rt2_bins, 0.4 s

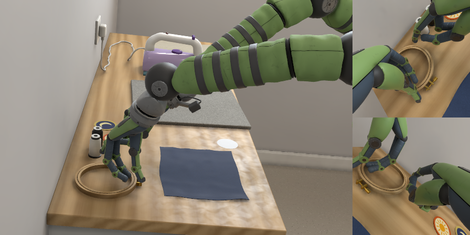R 839 91 928, 24 9 -97, 91 33 26, 0, tips 35 91 108, 30 119 144, 5 30 68. L 827 226 940, -21 9 -97, -90 38 22, 21, tips 15 -23 147, 23 -59 144, 6 -59 144. Camera 827 1197 1527, -7 -91 -41, -99 3 11

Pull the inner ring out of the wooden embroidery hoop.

0 128 128 128 128 128 128 255 128 128 128 128 128 128 128 128 128 129 128 120 128 128 128 209 128 128 128 128 128 128 128 128 128
